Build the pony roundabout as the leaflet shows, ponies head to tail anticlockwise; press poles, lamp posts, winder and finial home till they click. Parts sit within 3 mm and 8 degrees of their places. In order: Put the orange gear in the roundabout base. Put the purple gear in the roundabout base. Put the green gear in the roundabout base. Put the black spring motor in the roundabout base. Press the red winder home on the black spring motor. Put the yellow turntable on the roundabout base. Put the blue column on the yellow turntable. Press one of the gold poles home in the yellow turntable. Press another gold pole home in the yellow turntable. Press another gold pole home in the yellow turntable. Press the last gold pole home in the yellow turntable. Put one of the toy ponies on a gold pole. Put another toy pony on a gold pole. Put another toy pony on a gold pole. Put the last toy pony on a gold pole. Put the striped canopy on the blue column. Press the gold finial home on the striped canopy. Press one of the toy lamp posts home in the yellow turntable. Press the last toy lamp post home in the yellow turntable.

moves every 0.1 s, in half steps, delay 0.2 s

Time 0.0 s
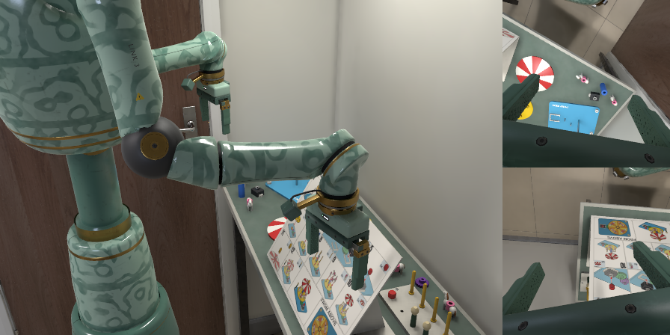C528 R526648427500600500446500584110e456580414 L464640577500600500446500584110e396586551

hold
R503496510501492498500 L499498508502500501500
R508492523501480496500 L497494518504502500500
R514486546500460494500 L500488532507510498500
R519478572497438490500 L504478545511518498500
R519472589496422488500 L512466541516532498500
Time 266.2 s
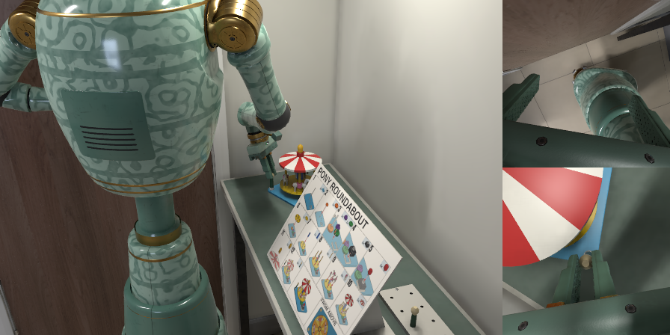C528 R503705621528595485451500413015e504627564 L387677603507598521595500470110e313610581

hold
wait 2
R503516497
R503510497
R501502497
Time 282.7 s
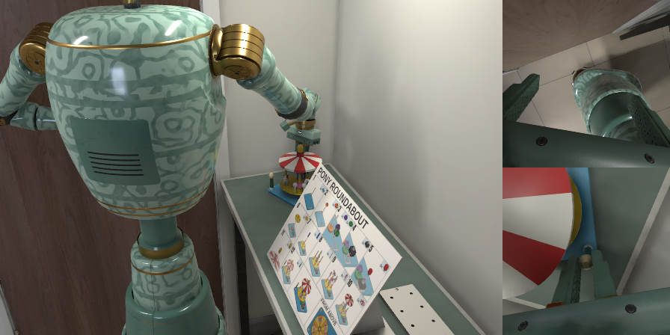C528 R528705641489599488429501571015e517626582 L387694603506598521595500470110e313625584

R500500500
R500504500
R500508500
R499510498
R499514498
R499516498
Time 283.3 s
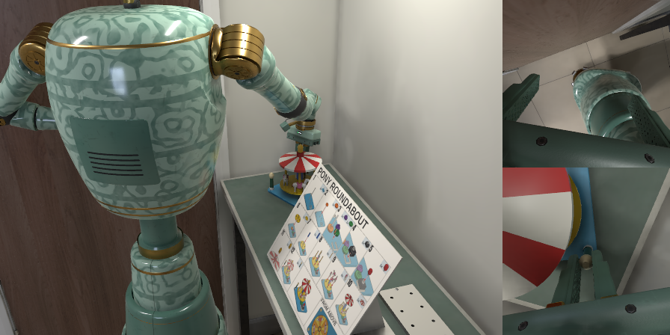C528 R528705641489599488429501571015e516626583 L387694603506598521595500470110e313625584

R499522498
R498526496
R498530496
hold
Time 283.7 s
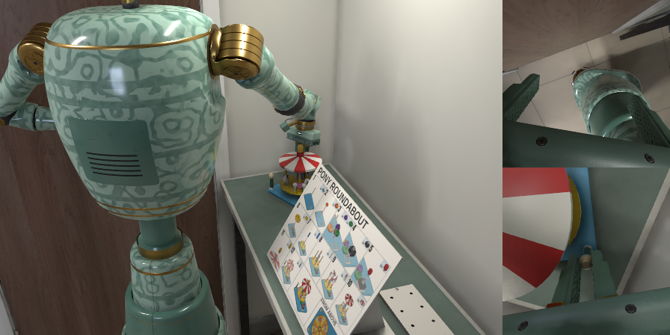C528 R528705642489599488429501571015e516625584 L387694603507597521595500470110e313625584

hold
hold
R498520496
R498512496
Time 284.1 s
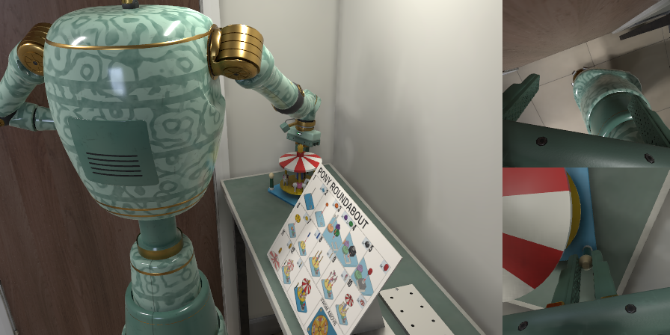C528 R528706642489599488429501570015e515624585 L387694603507597521595500470110e313625584

R499504498500500500500
R499498498500500500510
R499498498500500500508
hold
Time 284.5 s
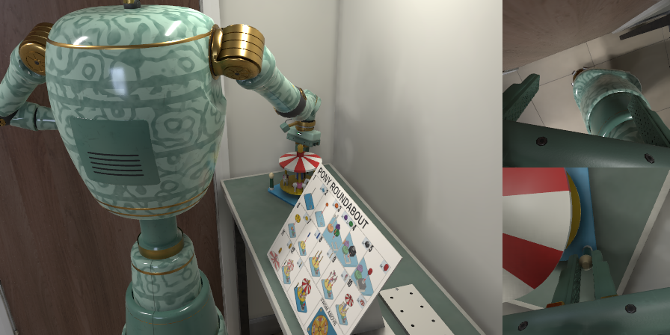C528 R528706642489599488429501570016e516626583 L387694603506598521595500470110e313625584

hold
hold
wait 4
R499498498
hold
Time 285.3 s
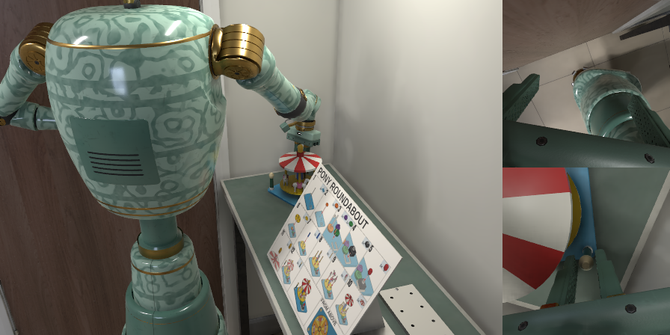C528 R528706641489599488429501571023e516626583 L387694603506598521595500470110e313625584

hold
hold
R502496499
R502488499
R503470501
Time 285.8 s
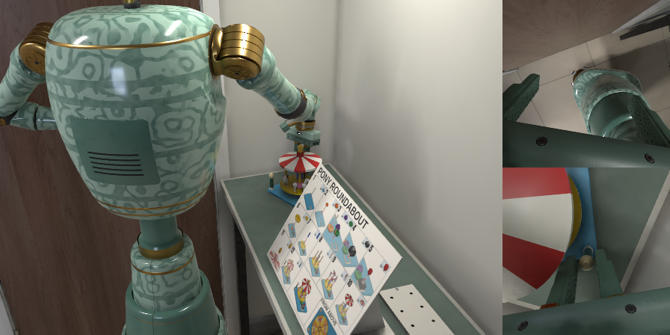C528 R528706641489599488429501571023e516626582 L387694603506598521595500470110e313625584

R504452505
R506438504
R505430502502500499500
R506428493504502498500
